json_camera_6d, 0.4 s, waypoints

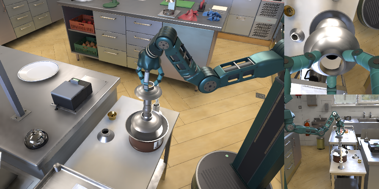R 28 -45 899, -2 78 62, 74 43 -52, 44, tips 0 -29 152, 26 15 152, -27 16 152. Base. Camera 881, 2 -78 -62
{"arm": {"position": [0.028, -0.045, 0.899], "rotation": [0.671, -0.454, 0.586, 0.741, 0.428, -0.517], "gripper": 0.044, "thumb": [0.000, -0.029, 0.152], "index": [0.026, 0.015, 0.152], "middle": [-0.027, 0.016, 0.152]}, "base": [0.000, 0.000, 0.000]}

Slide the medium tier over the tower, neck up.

{"arm": {"position": [0.024, 0.021, 0.942], "rotation": [0.671, -0.453, 0.587, 0.741, 0.428, -0.517], "gripper": 0.029, "thumb": [0.000, -0.020, 0.148], "index": [0.014, 0.008, 0.147], "middle": [-0.015, 0.009, 0.147]}, "base": [0.000, 0.000, 0.000]}
